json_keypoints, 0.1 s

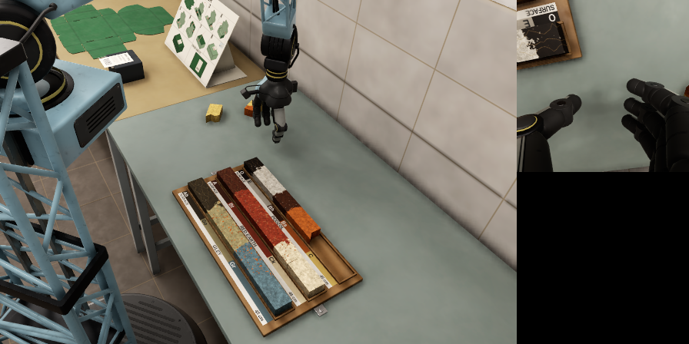R 595 -304 90, -1 1 -100, 80 60 0, 62, tips 0 -44 176, 30 42 178, 0 42 178, -30 42 178. Base. Camera -418 -575 889, 70 21 -69, 33 -94 4
{"arm": {"points": [596.3, -304.7, 209.7, 562.3, -328.3, 89.8, 628.0, -279.3, 89.6], "thumb": [0.0, -43.6, 175.7], "index": [30.3, 41.6, 177.9], "middle": [0.0, 41.7, 178.2], "ring": [-30.3, 41.7, 178.1]}, "base": [0.0, 0.0, 0.000]}

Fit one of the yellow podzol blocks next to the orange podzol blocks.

{"arm": {"points": [645.7, -270.8, 210.3, 619.1, -301.6, 90.1, 672.5, -238.5, 90.5], "thumb": [0.0, -44.0, 175.7], "index": [30.3, 42.2, 177.9], "middle": [0.0, 41.6, 178.2], "ring": [-30.3, 42.0, 178.2]}}
